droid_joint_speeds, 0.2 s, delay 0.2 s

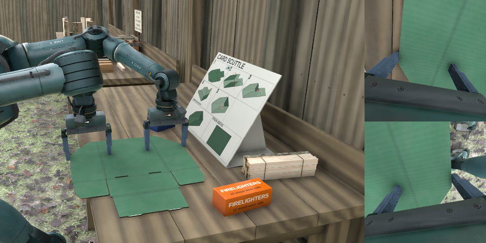R joints 102 -5 -106 100 -82 71 0, 321 101 13, 3 1 -100, -98 -21 -3, 110. L joints 103 23 -119 73 -69 71 -35, 555 148 14, -1 -1 -100, -98 -21 1, 110. Torso joints 260. Base. Camera 465 -937 474, 12 94 -33, 99 -12 3

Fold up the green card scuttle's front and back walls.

[-0.07, 0.01, 0.09, -0.19, 0.25, 0.15, -0.25, 0.00, 0.13, 0.07, -0.07, 0.31, -0.23, -0.18, 0.27, 0.00, 0.000, 0.000, 0.000, 0.00]
